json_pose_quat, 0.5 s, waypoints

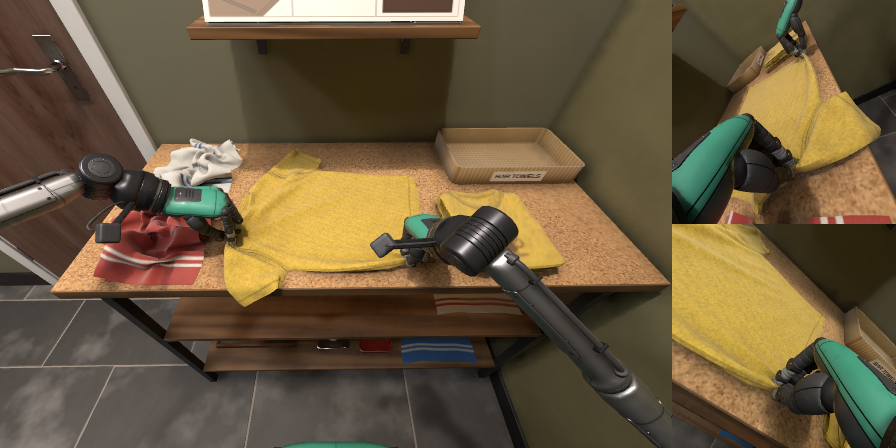R 464 -141 822, 4 -1 -100, 100 5 4, 0, tips 15 42 125, 23 53 126, 6 51 126, -12 47 121, -27 49 109. L 510 210 829, 6 -20 -98, -26 94 -21, 0, tips 13 -39 125, 22 -49 125, 2 -48 126, -13 -47 122, -28 -49 110. Base. Head 0 38. Camera 158 0 1255, 67 0 -74, 0 -100 0
{"right": {"position": [0.464, -0.141, 0.822], "rotation": [0.017, 0.690, 0.724, 0.008], "gripper": 0.000, "thumb": [0.015, 0.042, 0.125], "index": [0.023, 0.053, 0.126], "middle": [0.006, 0.051, 0.126], "ring": [-0.012, 0.047, 0.121], "little": [-0.027, 0.049, 0.109]}, "left": {"position": [0.510, 0.210, 0.829], "rotation": [0.015, -0.134, 0.986, -0.103], "gripper": 0.000, "thumb": [0.013, -0.039, 0.125], "index": [0.022, -0.049, 0.125], "middle": [0.002, -0.048, 0.126], "ring": [-0.013, -0.047, 0.122], "little": [-0.028, -0.049, 0.110]}, "base": [0.000, 0.000, 0.000], "head": [0.000, 0.661]}

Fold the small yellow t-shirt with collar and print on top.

{"right": {"position": [0.465, -0.141, 0.823], "rotation": [0.012, 0.690, 0.724, 0.004], "thumb": [0.020, 0.077, 0.106], "index": [0.019, 0.032, 0.116], "middle": [0.005, 0.041, 0.120]}, "left": {"position": [0.510, 0.213, 0.821], "rotation": [0.016, -0.140, 0.985, -0.102], "gripper": 0.030, "thumb": [0.015, -0.023, 0.124], "index": [0.021, -0.071, 0.125], "middle": [0.004, -0.068, 0.125], "ring": [-0.012, -0.066, 0.121], "little": [-0.028, -0.072, 0.110]}}
